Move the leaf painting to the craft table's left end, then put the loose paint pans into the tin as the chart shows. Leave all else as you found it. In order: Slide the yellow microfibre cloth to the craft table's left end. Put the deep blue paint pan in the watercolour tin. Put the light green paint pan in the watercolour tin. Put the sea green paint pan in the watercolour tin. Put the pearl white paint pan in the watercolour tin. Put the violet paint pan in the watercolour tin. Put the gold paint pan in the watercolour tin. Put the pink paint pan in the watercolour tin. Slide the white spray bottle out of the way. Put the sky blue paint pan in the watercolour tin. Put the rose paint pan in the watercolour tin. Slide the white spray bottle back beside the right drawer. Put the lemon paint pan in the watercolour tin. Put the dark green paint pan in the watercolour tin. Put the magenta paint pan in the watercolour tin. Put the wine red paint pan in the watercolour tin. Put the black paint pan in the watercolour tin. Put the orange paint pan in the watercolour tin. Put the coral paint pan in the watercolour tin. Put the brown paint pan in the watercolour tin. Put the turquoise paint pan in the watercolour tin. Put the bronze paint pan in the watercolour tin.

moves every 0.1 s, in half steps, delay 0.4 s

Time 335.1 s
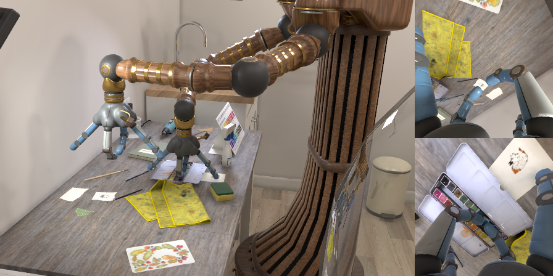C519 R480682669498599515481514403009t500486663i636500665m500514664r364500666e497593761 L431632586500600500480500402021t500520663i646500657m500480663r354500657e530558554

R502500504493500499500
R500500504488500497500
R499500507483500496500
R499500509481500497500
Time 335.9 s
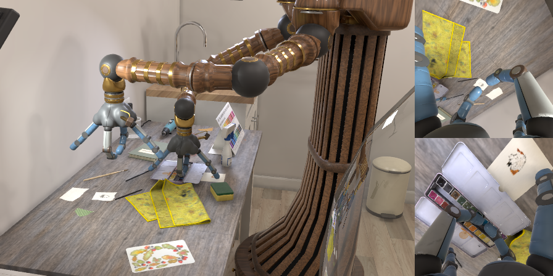C519 R480682670499600507481507402009t500486663i636500665m500514664r364500666e498596767 L431632586500600500480500402021t500520663i646500657m500480663r354500657e530558554

R503498501m500498499r496500497
Rt500501500m500499500r499500499
Rt500499500m500501500r501500500
Rt500498500r501500501
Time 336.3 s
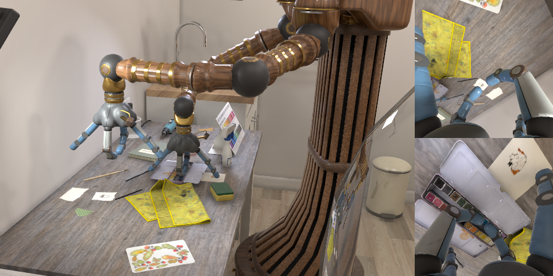C519 R480682670500600502480502402009t500486663i636500665m500514664r364500666e499597771 L431632586500600500480500402021t500520663i646500657m500480663r354500657e530558554

Rt500497500m500503500r503500502
R501498502t500494500i505500497m500506500r495500496
Ri507500495r493500494
Ri507500495m500503499r489500491
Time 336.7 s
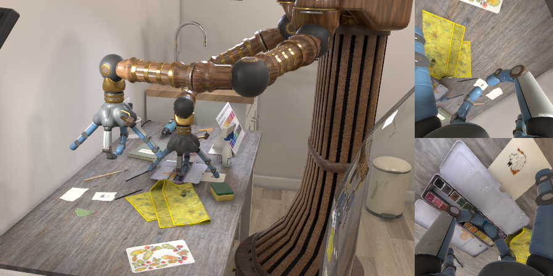C519 R480682670500600502480502402009t500486663i636500665m500515664r364500666e499597771 L431632586500600500480500402021t500520663i646500657m500480663r354500657e530558554

Ri504500496
Rr492500493
R503496501t500501500r495500496
R503486501r495500496
